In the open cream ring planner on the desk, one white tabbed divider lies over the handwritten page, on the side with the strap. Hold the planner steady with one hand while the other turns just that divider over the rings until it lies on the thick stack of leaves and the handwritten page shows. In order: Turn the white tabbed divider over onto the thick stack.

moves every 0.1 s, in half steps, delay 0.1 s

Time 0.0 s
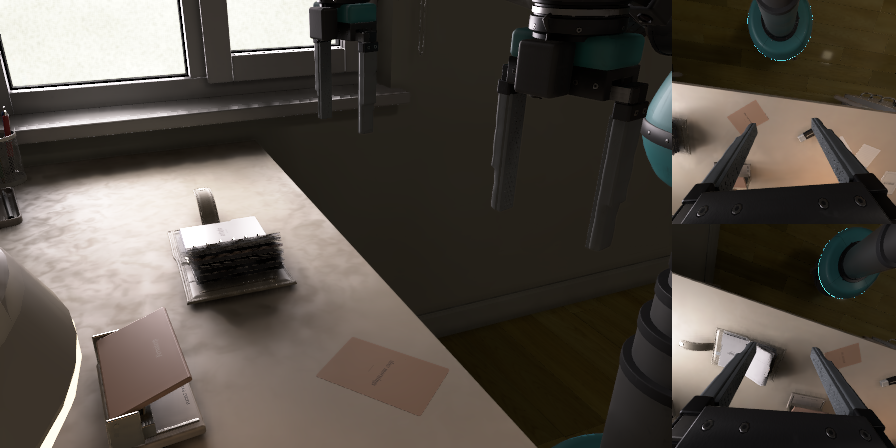C525 R501551434500600499556499417080e537500491 L539551354500600501556501417080e585499305

hold
R500504500 L500504500
R500516500e500516500 L500516500e500516500
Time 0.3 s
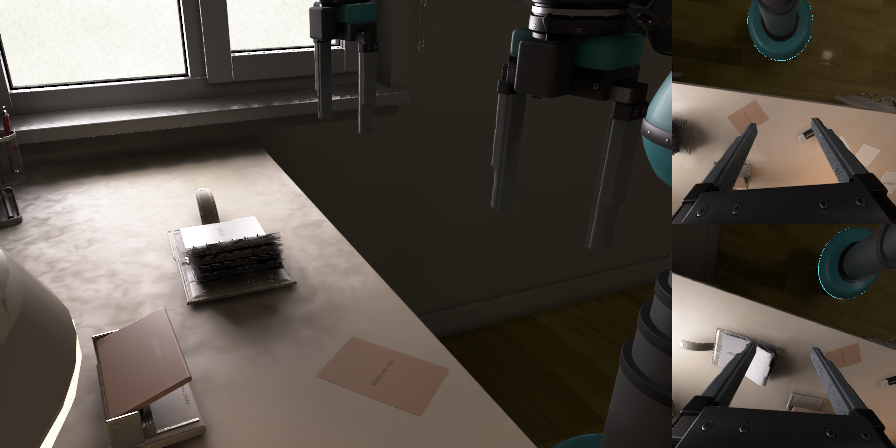C525 R501551434500600499556499417080e537500491 L539551354500600501556501417080e585499305

R500532500e500532500 L500532500e500534500
R500546500e500546500 L500546500e500544500
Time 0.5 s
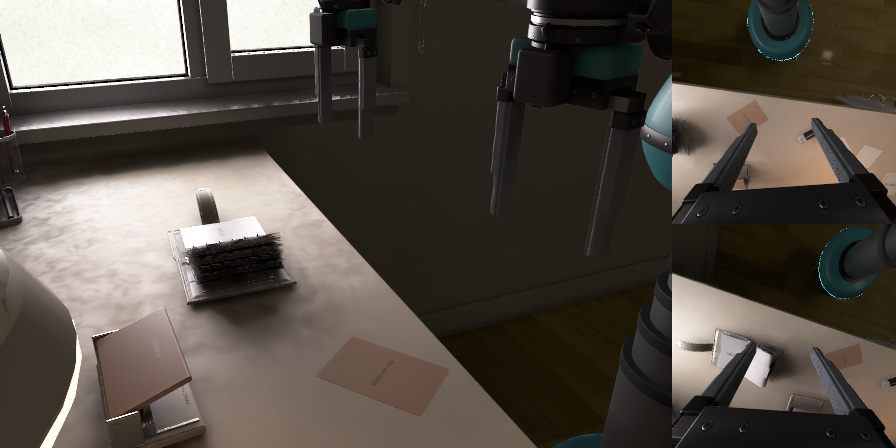C525 R501554434500600499556499417080e537501491 L539553354500600501556501417080e585501305

R500554500e498554501 L500554500e500548500
R500552500e498552501 L500552500e500548500
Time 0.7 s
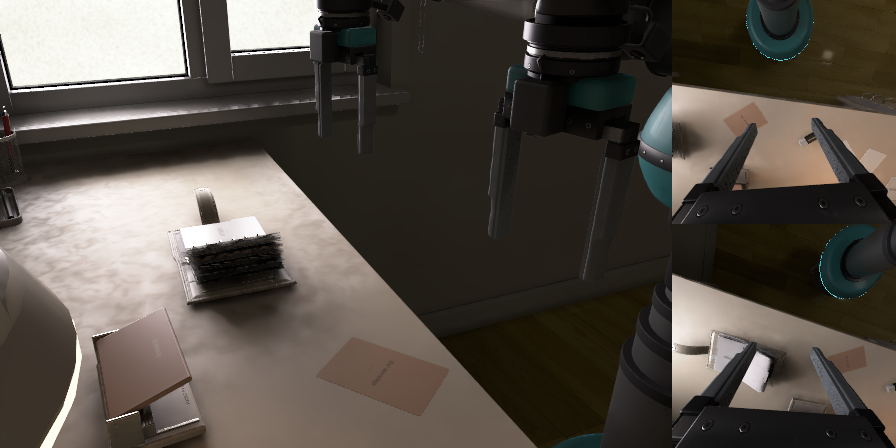C525 R501560434500600499556499417080e537506491 L539559354500600500556501417080e585505305

R500544500e500544500 L500544500e500544500
R500540500e500540500 L500540500e500542500
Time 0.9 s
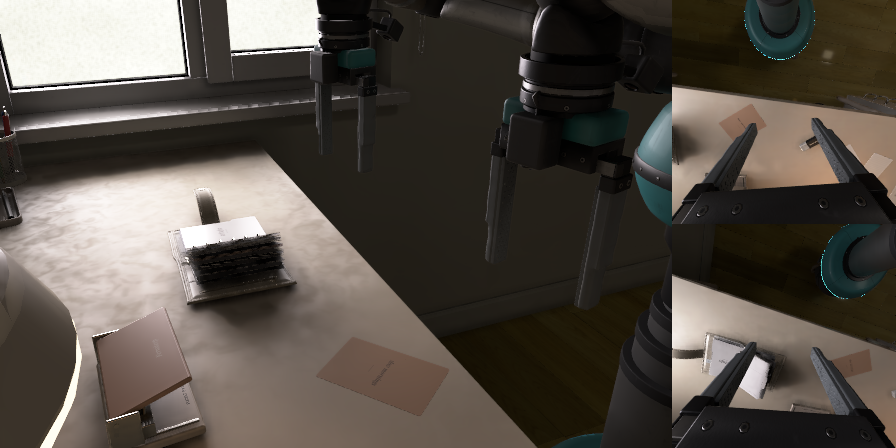C525 R501565434500600499556499417080e537512491 L539565354500600500556501417080e585511305

R500540500e500540500 L500540500e500540500
R500538500e500538500 L500538500e500540500
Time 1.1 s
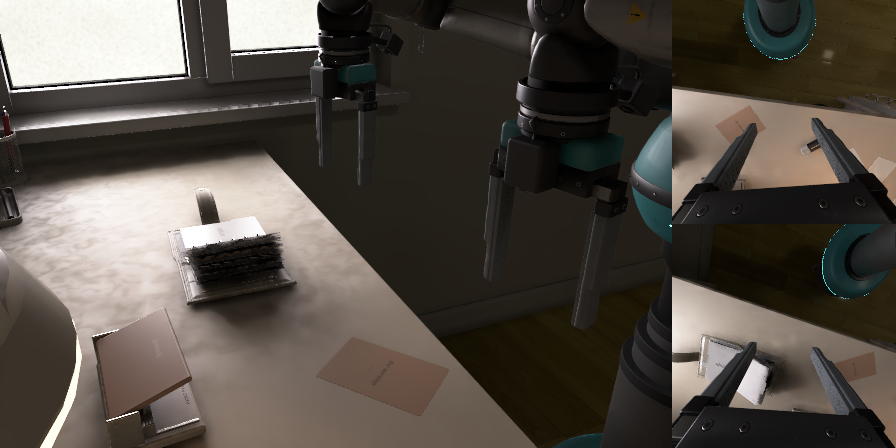C525 R501570434500600499556499417080e537517491 L539569354500600500556501417080e585516305

R500536500e500536500 L500536500e500538500
R500526500e502528499 L500526500e501532502
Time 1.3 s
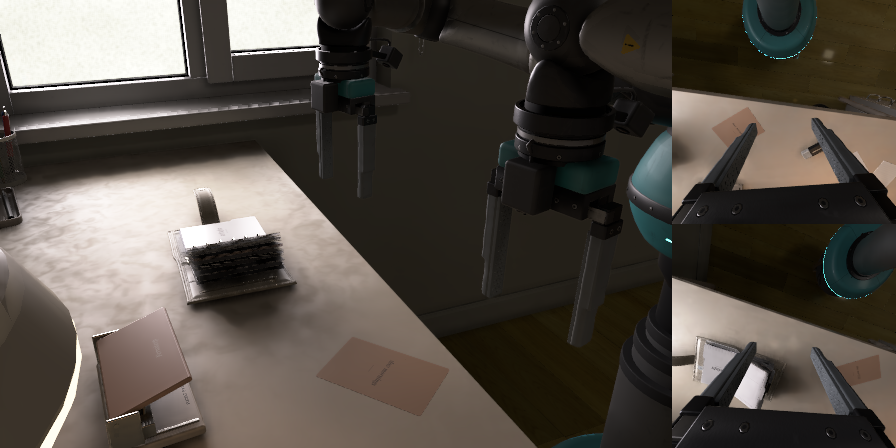C525 R501574434500600499556499417080e537521491 L539573354500600501556501417080e585520305

R500512500 L500512500
hold
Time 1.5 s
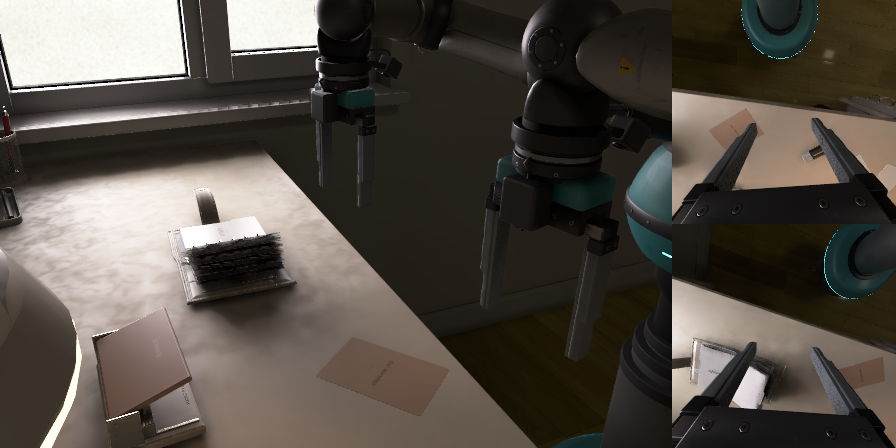C525 R501576434500600499556499417080e537524491 L539576354500600501556501417080e585524305

hold
hold
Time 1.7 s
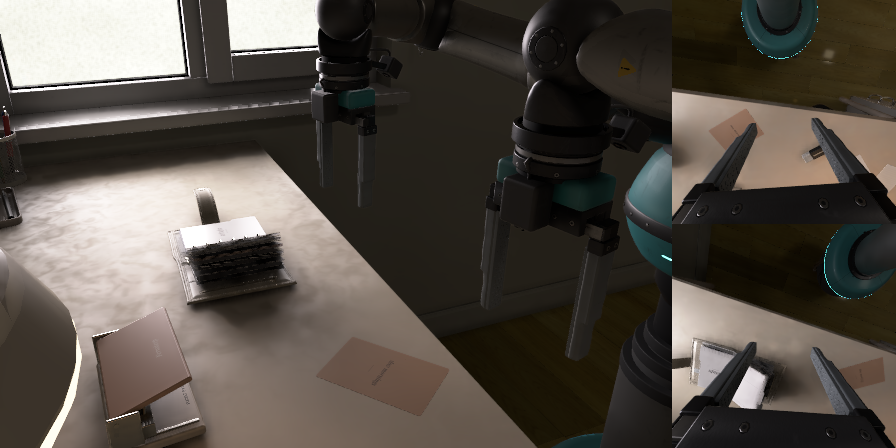C525 R501576434500600499556499417080e537525491 L539575354499600501556501417080e585524305

hold
R492502509496502501460e508504507 L486502511499506506460
R482502516491504505460e520504515 L471504525500512513460
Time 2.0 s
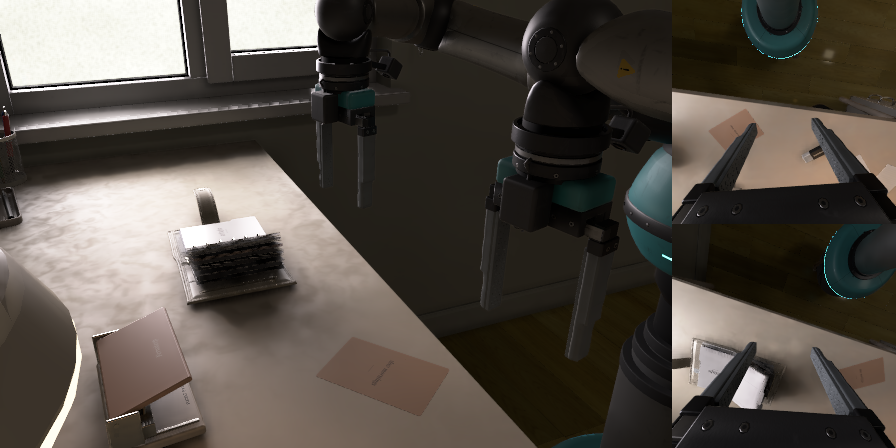C525 R501576434500600499556499417080e537525491 L539576354500600501556501417080e585524305

R474504525487508506460 L457504539499520518460
R471504531484510505460 L449506545500524523460
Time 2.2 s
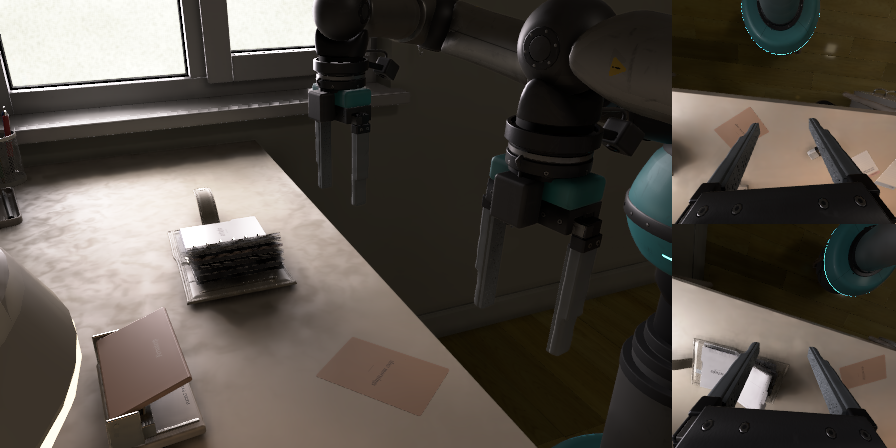C525 R499577436499600496555497417066e539525492 L536576356495600501552503415067e583524307

R466504534482510506464 L443506550500526526460
R466506534483510508500 L443506550500524526460
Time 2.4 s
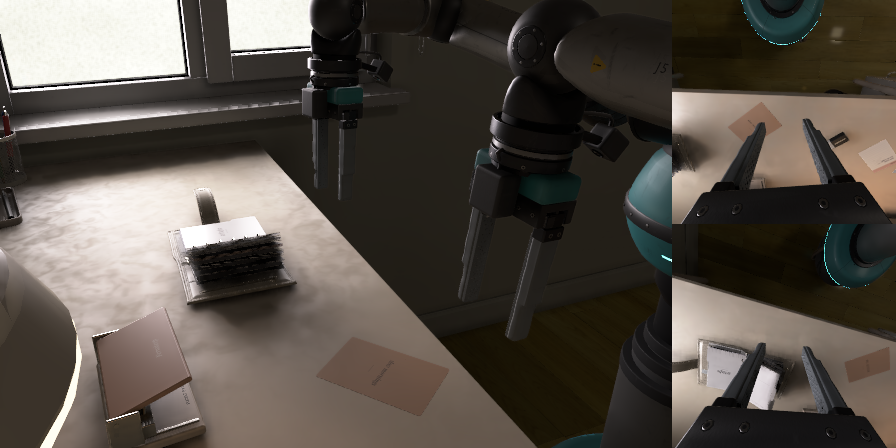C525 R496577439497599490552493415048e544521494 L530577361487599501544507410049e580525309

R466506534482510509500 L443506550500524526460
R465504533481510508500 L443506550499526524500
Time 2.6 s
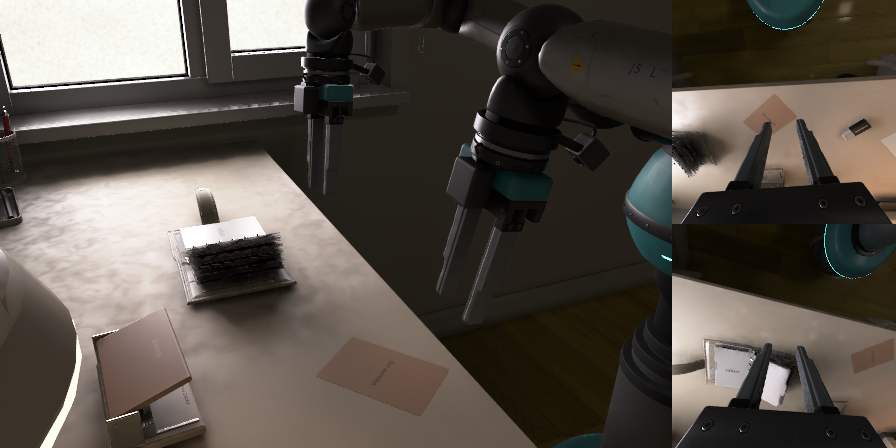C525 R492578443493598483549489413030e548518496 L524577367478597502535510407031e577526312

R465504533482510506500 L443506550499526524500
R465506533483508508500 L441506552500526526500e480506526
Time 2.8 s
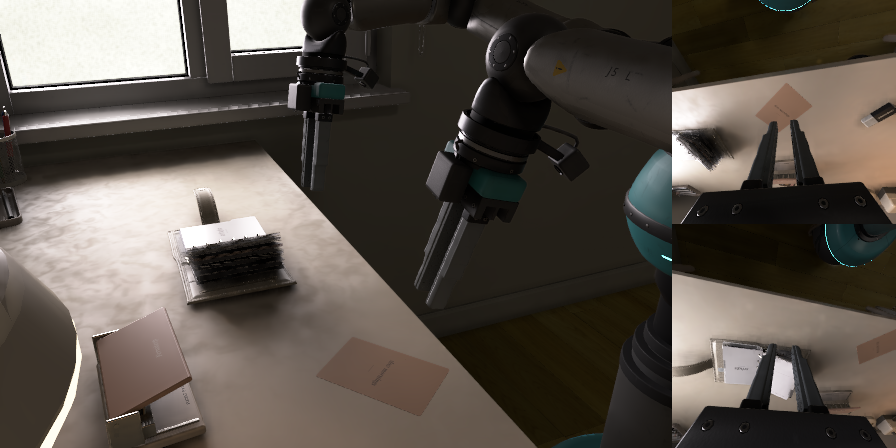C525 R488578446489597476546484413021e551517497 L518578372469595504524512404013e575527315

R465506533483510508500 L444506552500526526500
R465506533482510506500 L446506551500524526500
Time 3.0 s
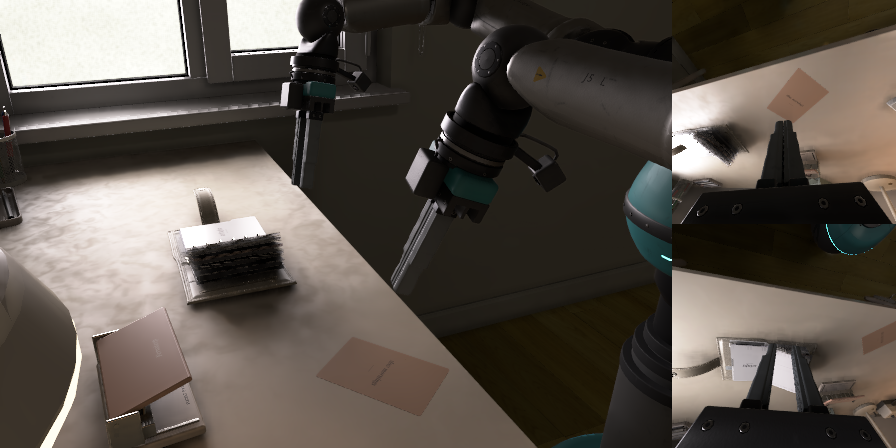C525 R484579450486594471543479412021e553517498 L511579378461592508513514402000e572528318

R465508533482510506500 L444508552500524526500
R464508531483510508500 L444508552500526526500
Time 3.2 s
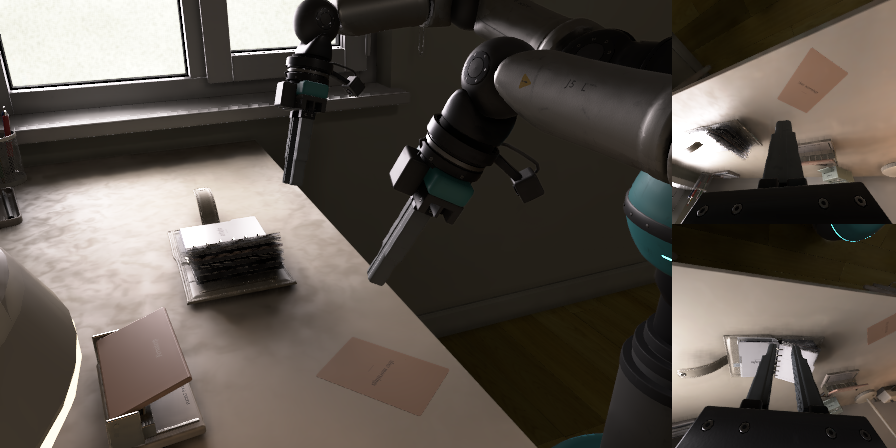C525 R480579454482592465540474412021e554518499 L505579383453588511503514401000e570529321

R464508531483510508500 L446508551500526526500
R464510529481510508500 L446510551500526526500
